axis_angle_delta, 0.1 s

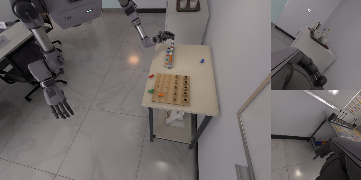R 380 -280 242, 0 0 -100, 100 0 0, 96, tips 15 -12 123, 26 105 124, 5 106 125, -16 106 122, -40 102 103. L 88 689 140, 45 85 -28, 88 -47 -1, 16, tips 15 -29 124, 22 -61 125, 5 -60 126, -12 -43 56, -28 -40 51. Base. Camera 956 -136 849, -58 26 -77, 52 85 -10

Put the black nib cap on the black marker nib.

right position: 0.0 0.0 0.0
left position: 0.0 0.0 0.6; rotation: 0.04 -0.04 1.00 0.5; gripper: 1.8; thumb: 0.0 0.2 0.0; index: 0.0 -0.2 0.0; middle: 0.0 -0.2 0.0; ring: 0.0 0.1 0.1; little: 0.0 0.1 0.1
base: 0.0 0.0 0.0
